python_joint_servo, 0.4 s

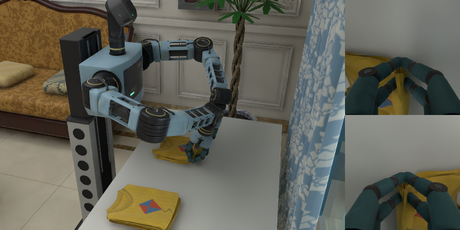R joints 87 31 -103 98 -79 82 69, 399 -90 805, -28 1 -96, -96 7 28, 0, tips 19 -1 131, 19 8 133, -19 12 131, -19 -7 131. L joints 95 24 -113 93 -71 77 59, 408 75 805, -28 2 -96, 96 -6 -28, 0, tips 19 2 131, 19 -6 132, -19 -11 132, -19 7 131. Torso joints 622. Base. Camera 637 -1226 1623, -25 85 -47, 96 28 0
right.servo_j([1.520, 0.544, -1.790, 1.707, -1.383, 1.438, 1.196])
right.gripper.move(0.000)
right.move_thumb(0.019, -0.001, 0.131)
right.move_index(0.019, 0.008, 0.133)
right.move_middle(-0.019, 0.012, 0.131)
right.move_ring(-0.019, -0.007, 0.131)
left.servo_j([1.663, 0.420, -1.966, 1.626, -1.245, 1.341, 1.034])
left.gripper.move(0.000)
left.move_thumb(0.019, 0.002, 0.131)
left.move_index(0.019, -0.006, 0.132)
left.move_middle(-0.019, -0.011, 0.132)
left.move_ring(-0.019, 0.007, 0.131)
torso.move(0.622)
base.move(0.000, 0.000, 0.000)

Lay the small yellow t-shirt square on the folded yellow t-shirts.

right.servo_j([1.538, 0.514, -1.727, 1.595, -1.192, 1.605, 1.110])
right.move_thumb(0.019, 0.028, 0.109)
right.move_index(0.019, -0.036, 0.095)
right.move_middle(-0.019, -0.030, 0.098)
right.move_ring(-0.019, 0.032, 0.097)
left.servo_j([1.671, 0.390, -1.902, 1.510, -1.066, 1.532, 0.965])
left.move_thumb(0.019, -0.026, 0.110)
left.move_index(0.019, 0.036, 0.094)
left.move_middle(-0.019, 0.032, 0.097)
left.move_ring(-0.019, -0.035, 0.095)
